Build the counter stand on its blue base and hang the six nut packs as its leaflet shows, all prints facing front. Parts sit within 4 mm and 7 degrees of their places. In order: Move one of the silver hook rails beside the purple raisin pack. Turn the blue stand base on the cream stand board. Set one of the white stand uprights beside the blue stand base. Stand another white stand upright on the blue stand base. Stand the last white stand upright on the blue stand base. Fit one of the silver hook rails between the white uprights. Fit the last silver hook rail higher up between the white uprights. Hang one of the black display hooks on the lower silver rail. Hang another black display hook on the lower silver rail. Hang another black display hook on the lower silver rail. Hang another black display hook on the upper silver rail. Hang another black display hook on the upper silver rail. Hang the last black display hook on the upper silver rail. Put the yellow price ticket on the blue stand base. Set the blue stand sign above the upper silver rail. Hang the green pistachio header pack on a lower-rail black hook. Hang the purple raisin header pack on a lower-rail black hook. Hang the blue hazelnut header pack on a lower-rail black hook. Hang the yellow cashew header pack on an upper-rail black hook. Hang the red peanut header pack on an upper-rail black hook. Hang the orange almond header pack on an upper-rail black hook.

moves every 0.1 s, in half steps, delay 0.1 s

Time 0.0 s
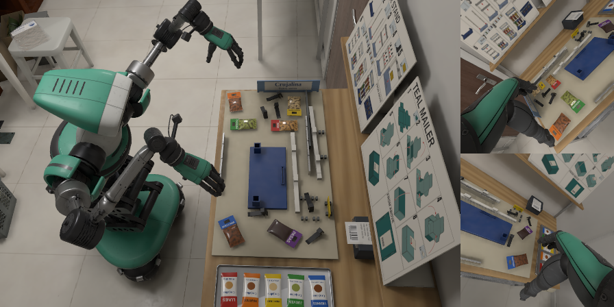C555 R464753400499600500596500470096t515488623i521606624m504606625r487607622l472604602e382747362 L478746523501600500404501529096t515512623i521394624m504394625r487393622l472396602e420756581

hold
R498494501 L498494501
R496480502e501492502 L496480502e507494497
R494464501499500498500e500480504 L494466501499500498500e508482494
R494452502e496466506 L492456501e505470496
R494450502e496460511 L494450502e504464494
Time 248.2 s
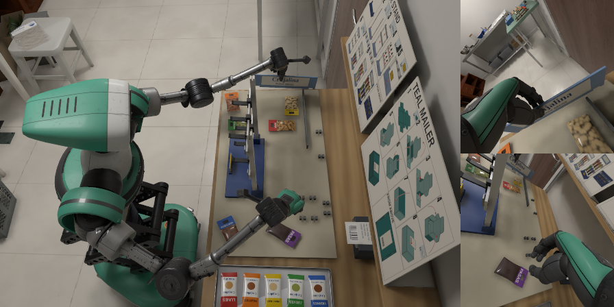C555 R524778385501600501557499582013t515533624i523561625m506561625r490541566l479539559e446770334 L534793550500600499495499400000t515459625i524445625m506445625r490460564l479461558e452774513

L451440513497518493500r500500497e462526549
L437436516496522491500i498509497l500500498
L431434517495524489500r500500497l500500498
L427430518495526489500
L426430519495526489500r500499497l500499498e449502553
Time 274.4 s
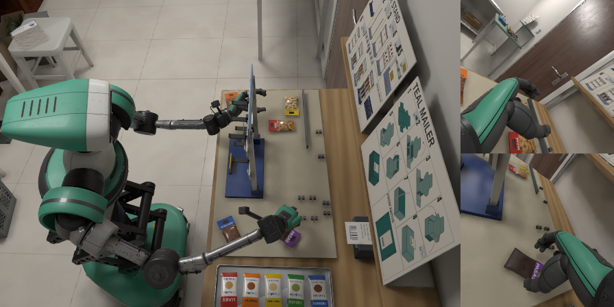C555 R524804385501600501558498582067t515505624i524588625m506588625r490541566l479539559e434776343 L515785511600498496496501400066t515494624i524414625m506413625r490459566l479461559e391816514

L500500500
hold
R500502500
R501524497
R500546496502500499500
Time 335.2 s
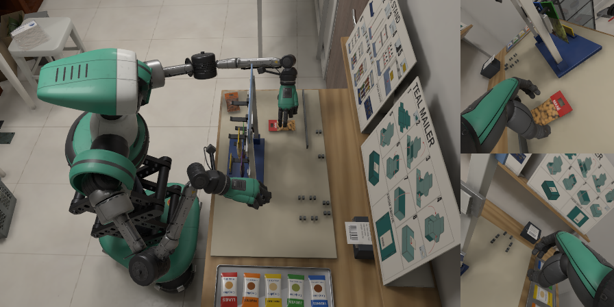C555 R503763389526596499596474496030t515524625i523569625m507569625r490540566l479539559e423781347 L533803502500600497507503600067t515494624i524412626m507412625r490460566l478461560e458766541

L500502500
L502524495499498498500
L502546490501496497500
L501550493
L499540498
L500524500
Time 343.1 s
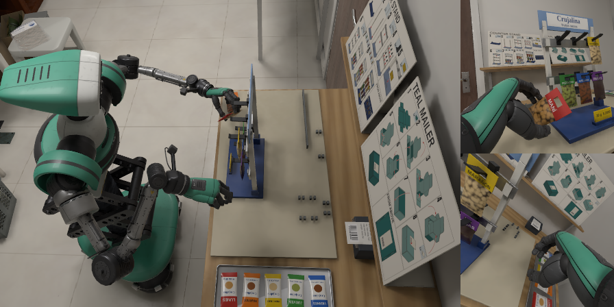C555 R475763390526596499596474496030t515524625i523569625m507569625r490540566l479539559e395781348 L483794504548549427430572503052t514494624i524428626m506428625r490457556l478458551e368793575

L495470485482484504500
L494462476477480503500
L494458472476478504500
L494456472474476505500
L493458475472474506500
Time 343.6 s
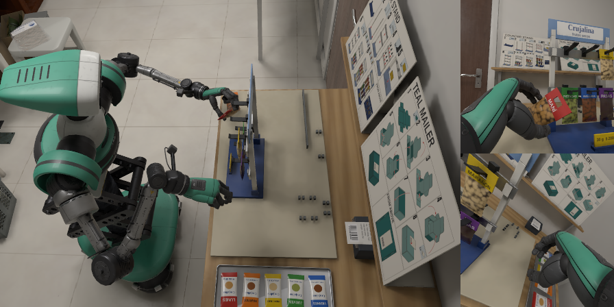C555 R475763390526596499596474496030t515524625i523569625m507569625r490540566l479539559e395781348 L482785499558537427430568478052t514494624i524428626m506428625r490457556l478458551e369790577

L491462475472474506500
L493464473474474505500
L493466473475474502500e523546462
L493468475475474502500
L491474475475472502500
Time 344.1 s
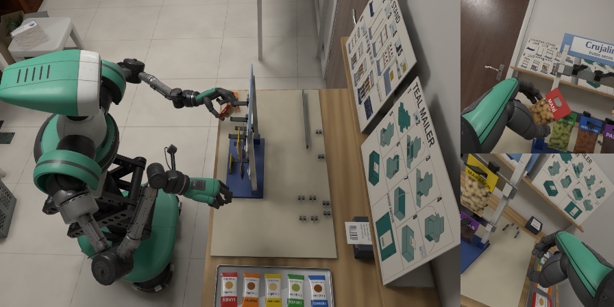C555 R475762390526596499596474496030t515524625i523569625m507569625r490540566l479539559e395781348 L481774491575521437438553443052t514494624i524428626m506428625r490457556l478458551e375800568

L489480474475472502500
L490482476475472502500
L490484476477472501500e523554412
L490482476477472501500e526544408
L491480475477472501500e525538402
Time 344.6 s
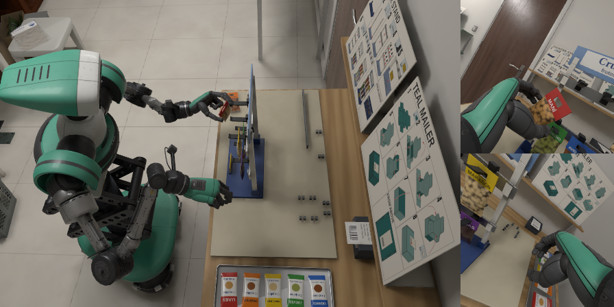C555 R475763390526596499596474496030t515524625i523569625m507569625r490540566l479539559e395781348 L478769486588511454453537420052t514494624i524428626m506428625r490457556l478458551e380817545

L491478474477472501500e526528399
L491476474475472502500e531516401
L491472474474472500500e547500417
L493470473476472500500e563486433
L500470474477472501500e567476434
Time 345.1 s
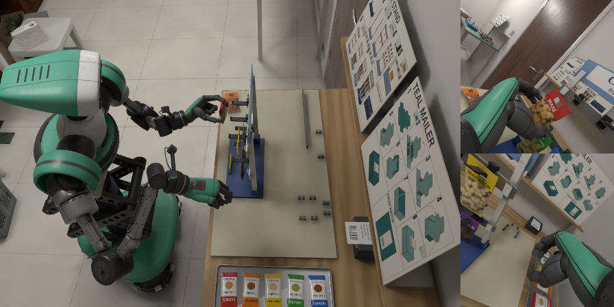C555 R475763390526596499596474496030t515524625i523569625m507569625r490540566l479539559e395781348 L476762480597504477477515404052t514494624i524428626m506428625r490457556l478458551e391819520

L509470474477474501500e557474425
L521474478481480502500
L530480485487488501500
L523488492494494501500
hold
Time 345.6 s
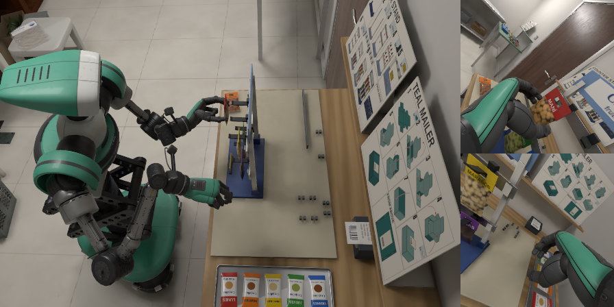C555 R475763390526596499596474496030t515524625i523569625m507569625r490540566l479539559e395781348 L481756474600503495495498400052t514494624i524428626m506428625r490457556l478458551e402813505

hold
hold
hold
hold
L511502500499500498500
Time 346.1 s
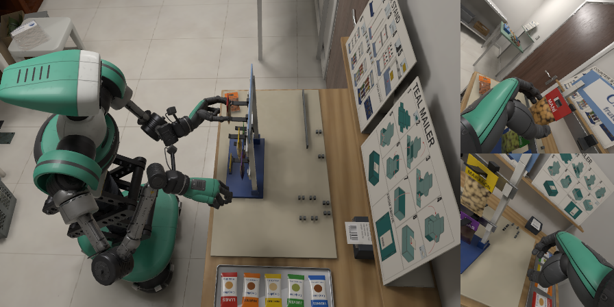C555 R475763390526596499596474496030t515524625i523569625m507569625r490540566l479539559e395781348 L481756474600503495495498400052t514494624i524428626m506428625r490457556l478458551e402813505

L523504499500500496500
L530504498e521488513
L529504501e531482521
L529504501e523484514
L528504499
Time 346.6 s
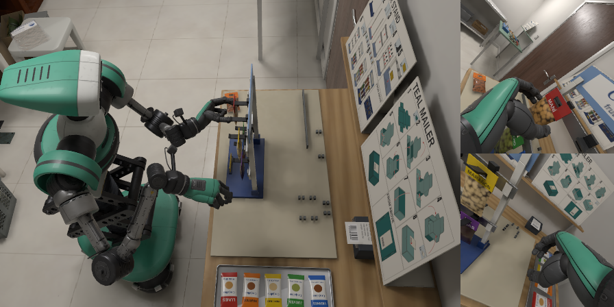C555 R475763390526596499596474496030t515524625i523569625m507569625r490540566l479539559e395781348 L489757474600501495495499400052t514494624i524428626m506428625r490457556l478458551e407810508

L523504497
L516508497
L509506500
hold
hold
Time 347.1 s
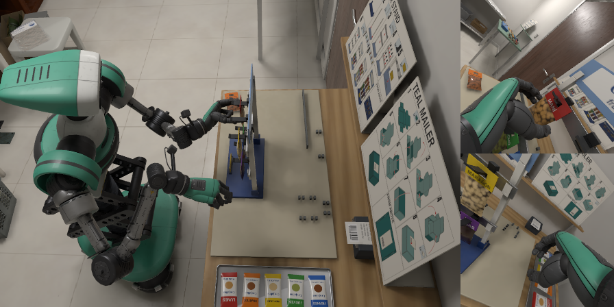C555 R475763390526596499596474496030t515524625i523569625m507569625r490540566l479539559e395781348 L493758474600501495495499400052t515494624i524428626m506428625r490457556l478458551e408810508

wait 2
Lt500493500i499504499m500503499
Lt499500500i500501500m500501500
Lt500501500i500499500m500499500
Lt500501500i500498500m500498500
Lt500502500i500497500m500497500
Lt500503500i500497500m500497500
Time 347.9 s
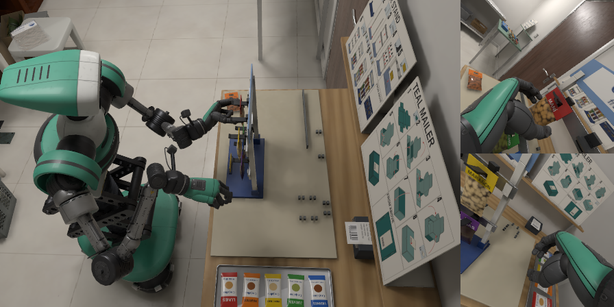C555 R475763390526596499596474496030t515524625i523569625m507569625r490540566l479539559e395781348 L493758474600501495495499400056t515497624i524426626m506426625r490457556l478458551e407810508

Lt500505500i500490500m500489500r500502504l501502502
Lt500502500i500488500m500489500r500501503l500501503
Lt500498500m500491500r500502507l501502505
Lt500496500l500501504
L499498498t500495500r500500504
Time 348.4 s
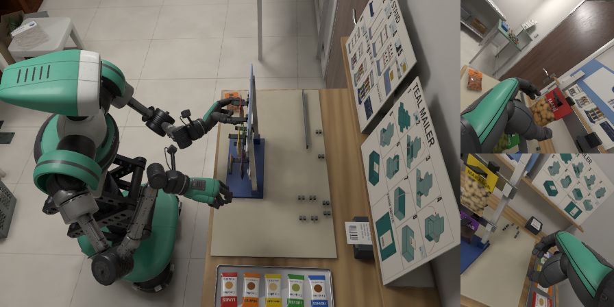C555 R475763390526596499596474496030t515524625i523569625m507569625r490540566l479539559e395781348 L493758474600501495495499400070t515499624i524414626m506414625r490459561l479460555e407810508

L498498496t499495500r500500502l500500502
L499500494r500500502
L499500492t500498500l500500502
L499498492t500499500r500500502
L498498494
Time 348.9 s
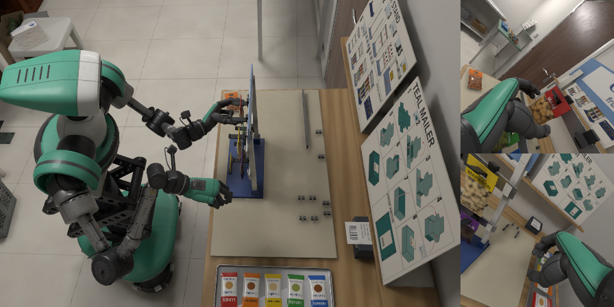C555 R475763390526596499596474496030t515524625i523569625m507569625r490540566l479539559e395781348 L492758472600501495495499400066t515494624i524413626m506413625r490459565l478460559e408809506

L484500498l501501501
L466500502
L451500504
L447498503e485512511
L460498504
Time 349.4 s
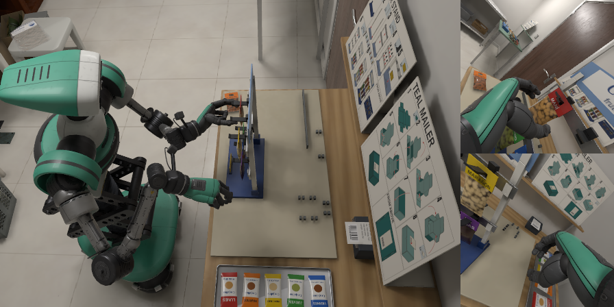C555 R475763390526596499596474496030t515524625i523569625m507569625r490540566l479539559e395781348 L484758472600501495495499400065t515493624i524413626m506413625r490459566l479461560e404812508

L483500501
hold
hold
L500498500
L499502507504502505500t500501500m500499500
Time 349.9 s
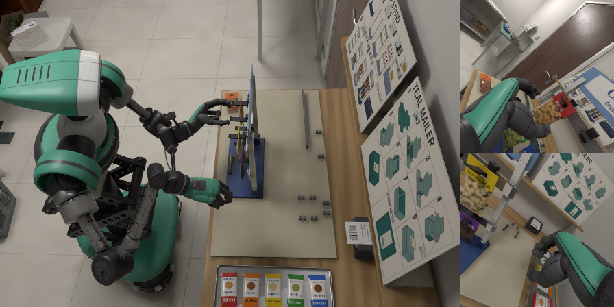C555 R475763390526596499596474496030t515524625i523569625m507569625r490540566l479539559e395781348 L481758472600501495495499400065t515493624i524413626m506413625r490459566l479461560e404812508

L501508517509508511500
L501514528514514518500
L502516534518516522500
L503520536521518524500
L503520536521520524500e488504558
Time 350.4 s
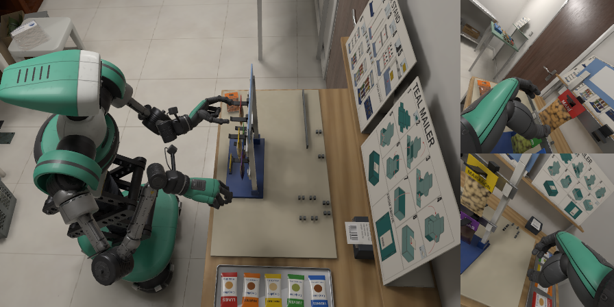C555 R475763390526596499596474496030t515524625i523569625m507569625r490540566l479539559e395781348 L481763479597519484482511402067t515494624i524413626m506412625r490459566l479461560e400815518

L502520539521518524500
L502520539521518524500
L503522538521518524500
L504522540521518524500
L502522540521520524500
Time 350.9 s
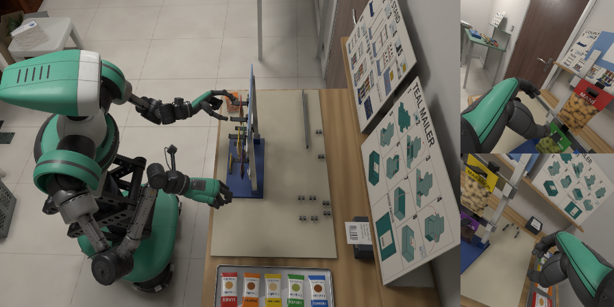C555 R475763390526596499596474496030t515524625i523569625m507569625r490540566l479539559e395781348 L482770489586544474461524411067t515494624i524413626m506412625r490459566l479461560e397815532

L502524540521520524500e487488556
L501524543521520524500e489484555
L501524543519520524500e486484552
L502528545519520524500e483484551
L501528548518520522500
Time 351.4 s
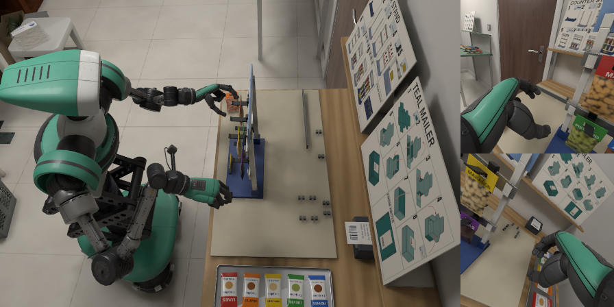C555 R475762390526596499596474496030t515524625i523569625m507569625r490540566l479539559e395781348 L482777499570565469441528425067t515494624i524413626m506412625r490459566l479461560e393811547

L501528548518520522500
L501526548520520522500
L501526548521522524500
L501526548521522524500
L503522547520522522500
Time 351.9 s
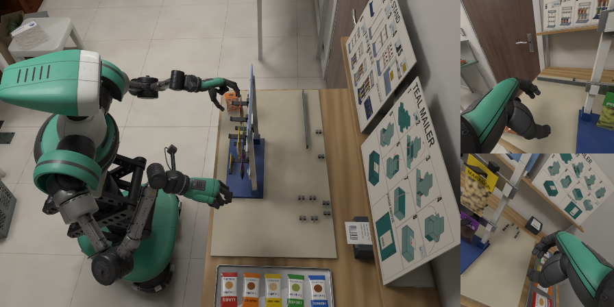C555 R475763390526596499596474496030t515524625i523569625m507569625r490540566l479539559e395781348 L481787514545585473420525446067t515494624i524413626m506412625r490459566l479461560e388805559

L504520544520520522500
L503516542520520522500
L503514542520522522500
L503516542520522522500
L503516542521522519500
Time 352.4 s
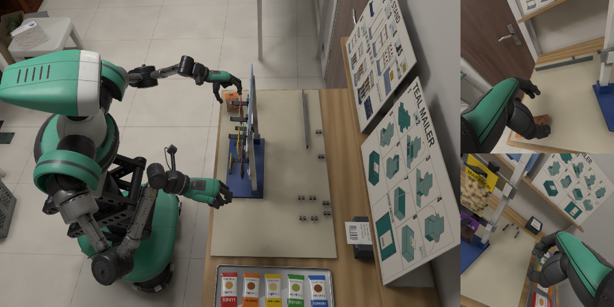C555 R475763390526596499596474496030t515524625i523569625m507569625r490540566l479539559e395781348 L481792526522596483406516469067t515494624i524413626m506412625r490459566l479461560e388797567

L502518540521522519500
L502526539522520521500
L504536533519518518500
L502544525512512512500
L502536514508506508500
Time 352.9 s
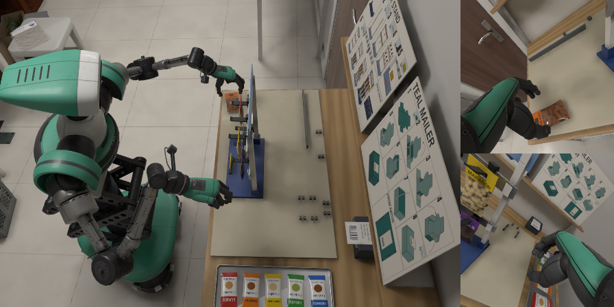C555 R475763390526596499596474496030t515524625i523569625m507569625r490540566l479539559e395781348 L482801536504600498401503487067t515494624i524413626m506412625r490459566l479461560e388791571

L500518504
hold
hold
hold
L501524497
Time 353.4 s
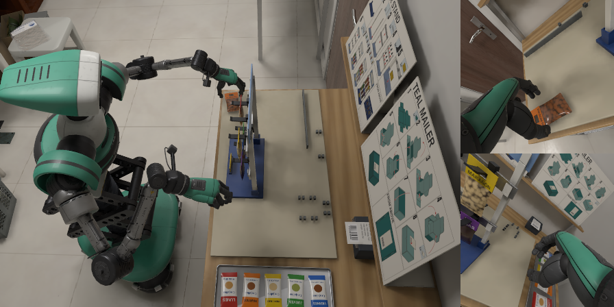C555 R475763390526596499596474496030t515524625i523569625m507569625r490540566l479539559e395781348 L482804537502600500401502488067t515494624i524413626m506412625r490459566l479461560e388792571

L502548495
L503552497
L502542499499502498500
L497526499
L498508501500500500500
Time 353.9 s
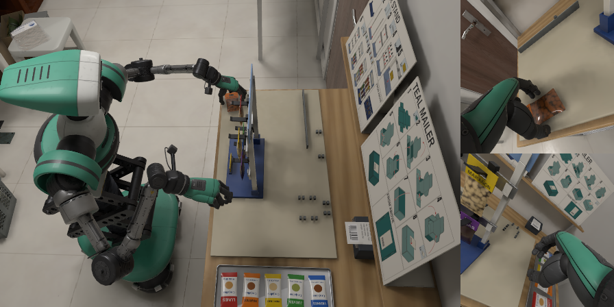C555 R475763390526596499596474496030t515524625i523569625m507569625r490540566l479539559e395781348 L482814536503600500401503489067t515494624i524413626m506412625r490459566l479461560e384795570

hold
hold
Lt500497500i499501500m500503500
Lt500494500i500503500m500505500
Lt500499500m500505500
Li500503500m500505500
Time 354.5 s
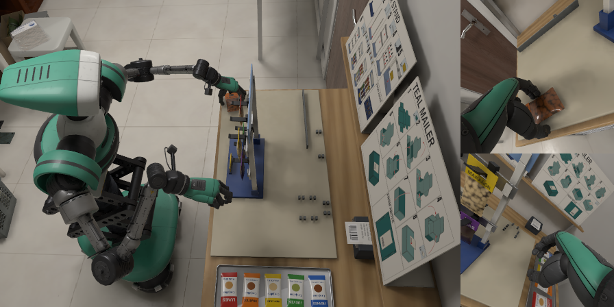C555 R475763390526596499596474496030t515524625i523569625m507569625r490540566l479539559e395781348 L482814536503600500401502489063t515494624i524416626m506417625r490459566l479461560e384795570

Li500504500m500505500
Li500504500m500505500
Li500504500m500505500
Li500505500m500505500
Li500506500m500505500
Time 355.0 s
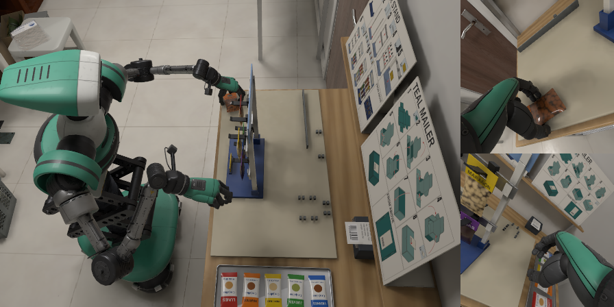C555 R475763390526596499596474496030t515524625i523569625m507569625r490540566l479539559e395781348 L482814536503600500401503489057t515494624i524421626m506423626r490459566l479461560e384795570

Li500506500m500506500
Li500507499m500506499
Lt500497500i500502499m500501499
Lt501491500i499502499m500501499r500500499l500500499
Lt501486500i499503500m500502499r500500497l500500497
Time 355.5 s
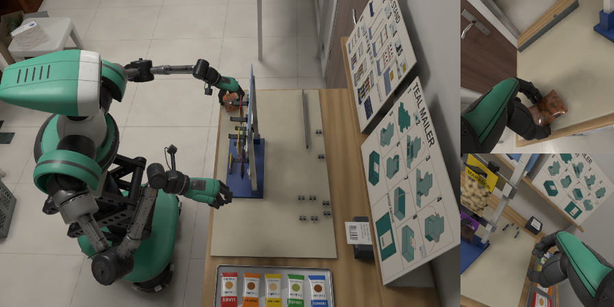C555 R475763390526596499596474496030t515524625i523569625m507569625r490540566l479539559e395781348 L482814536503600500401502489053t515494624i524425625m506427625r490459566l479461559e384795570

L499494498t501485500i499506500m500505499l501500497
L500470500i500506499r500500497
L500448500i500508499m500507499r500500497l501499497
L498448494502502499500
L497460484505504496500r500500497l500500498
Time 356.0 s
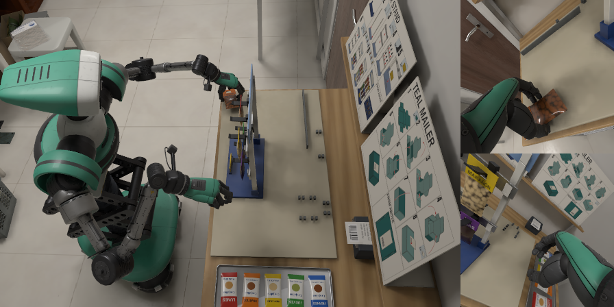C555 R475763390526596499596474496030t515524625i523569625m507569625r490540566l479539559e395781348 L482806536503600500401503489052t515493624i524426626m507427626r490459561l479460555e387793570

L495472467510510489500i499507499r500500497l500500498
L492476451514514483500
L487478440519518479500m499506498r500499497l500499498e503496501
L487480434521520478500
L488480433521520478500
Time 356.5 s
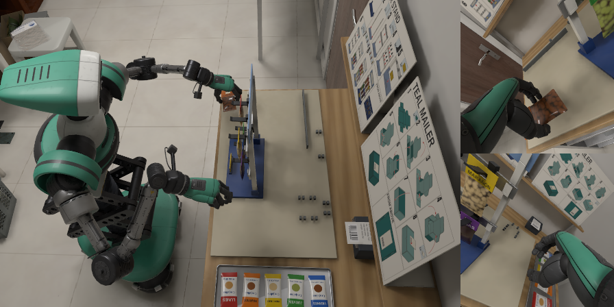C555 R475763390526596499596474496030t515524625i523569625m507569625r490540566l479539559e395781348 L480799523520597514402519505052t515493625i524426626m506427625r490459557l479460552e389792570

L488476433521522478500r499499499l500499499
L489472435522522480500
L492470436522522482500
L494466437521524482500r500499499l500499499
L495462439521524482500
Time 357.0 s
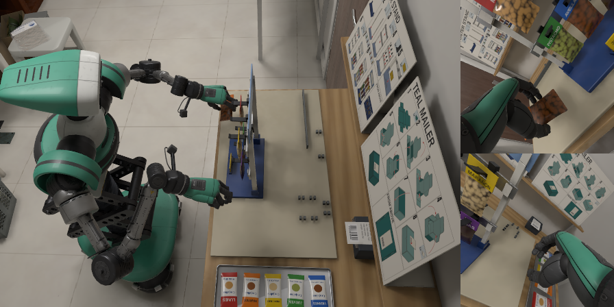C555 R475763390526596499596474496030t515524625i523569625m507569625r490540566l479539559e395781348 L479790504544585528412535533052t515493625i524426626m506427625r490458556l478458551e395794565

L495456439521524482500
L496454441521526484500
L497452443521526484500
L498452444521524484500
L499454448521524484500
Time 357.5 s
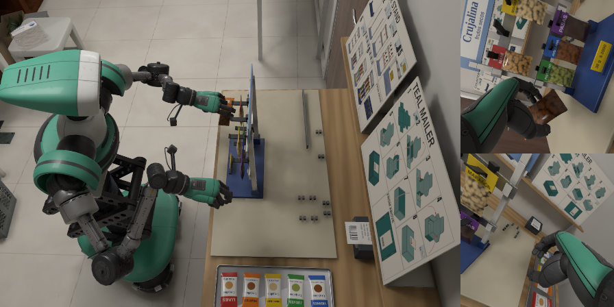C555 R475763390526596499596474496030t515524625i523569625m507569625r490540566l479539559e395781348 L478778489562572532427538557052t515493625i524426626m506427625r490457556l478458551e405792559

L498458451522526482500
L495464454521526482500
L494470457521524482500
L494474461520524480500e512482502
L493476464520524480500
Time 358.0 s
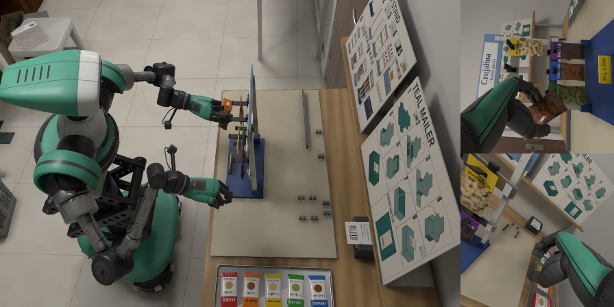C555 R475763390526596499596474496030t515524625i523569625m507569625r490540566l479539559e395781348 L478768477580553529449534579052t515493625i524426626m506427625r490457556l478458551e411788556

L491478465520524480500
L491482465519524479500
L493484468519524479500
L494486470519522479500
L492488471519522479500
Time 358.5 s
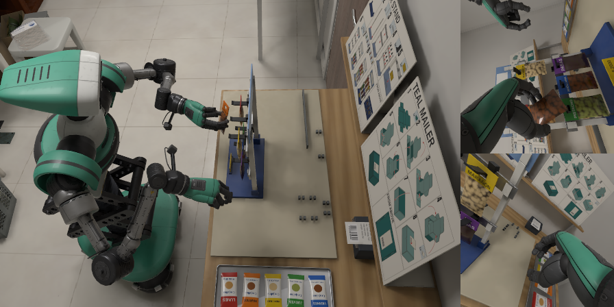C555 R475763390526596499596474496030t515524625i523569625m507569625r490540566l479539559e395781348 L476762467593531518474525593052t515493625i524426626m506427625r490457556l478458551e412785558

L494490470519524479500
L496490471519524479500t500486499
L499488472521524478500
L503488472521524478500
L510488472517522479500
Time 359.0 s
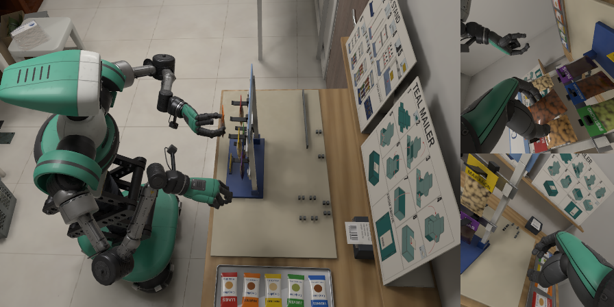C555 R475763390526596499596474496030t515524625i523569625m507569625r490540566l479539559e395781348 L476758457600507499501507600052t515493624i524426626m506427625r490457556l478458551e412781561

L521488478514518483500
L528490484510512489500
L520494491504506494500
hold
hold
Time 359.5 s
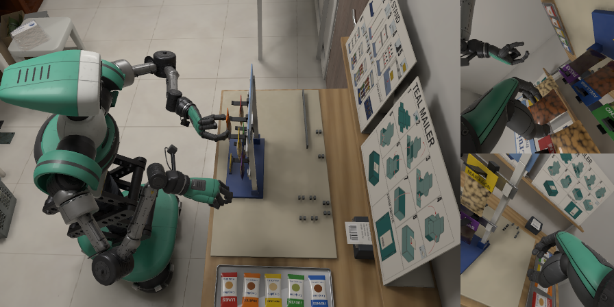C555 R475763390526596499596474496030t515524625i523569625m507569625r490540566l479539559e395781348 L481756454600500491509501600052t515493624i524426626m506427625r490457556l478458551e414778560

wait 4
L498500501
hold
hold
hold
L500498496509500500500
L503498492513500501500
L508496494511500500500
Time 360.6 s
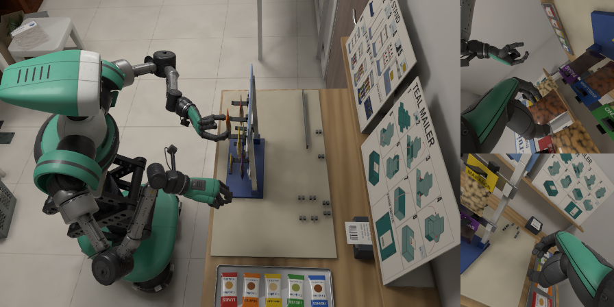C555 R475763390526596499596474496030t515524625i523569625m507569625r490540566l479539559e395781348 L481756453600500491509497600052t515493624i524426626m506427625r490457556l478458551e415776560

L515498495506500499500
L520500496
L523504497
L519508498
L513510501
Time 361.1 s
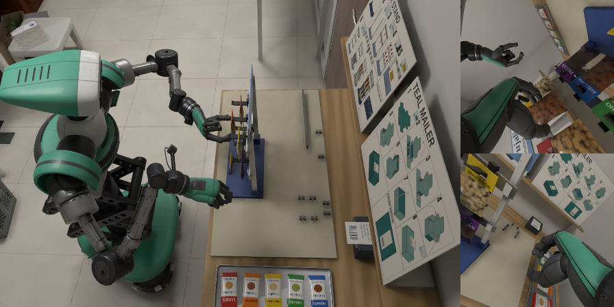C555 R475763390526596499596474496030t515524625i523569625m507569625r490540566l479539559e395781348 L486757452600500491509493599052t515493624i524426626m506427625r490457556l478458551e417775558

L506506499
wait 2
Lt501490500i499505499m500504499
Lt500497500i500502500m500501500
Lt500501500i500499500m500499500
Lt500501500i500498500m500499500
